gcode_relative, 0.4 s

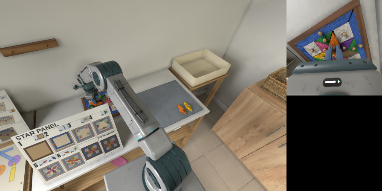R 688 178 53, 0 0 -100, 93 -36 0, 11. Base. Camera -6 117 798, 60 -28 -75, -43 -90 0

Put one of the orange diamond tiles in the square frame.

G91 G1 X0.1 Y0.2 Z-16.8 A0.0 B0.0 C0.0 S0.0
